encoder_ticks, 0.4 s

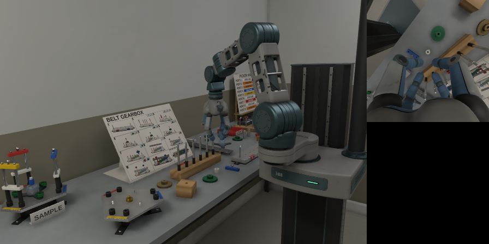R joints 3 110 12 110 0 58 -23, 92 -332 168, 0 0 -100, 2 -100 0, 36, tips 0 -28 158, 27 0 157, 0 27 157, -28 0 158. Torso joints 589. Base. Camera 1060 354 492, -73 -65 -22, -66 75 -4
2078,3295,2182,3300,2049,2710,1783,36,0,-28,158,27,0,157,0,27,157,-28,0,158,589,0,0,2048

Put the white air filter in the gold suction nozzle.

2075,3298,2306,3363,2049,2523,1784,36,0,-27,158,27,0,157,0,28,157,-28,0,158,589,0,0,2048
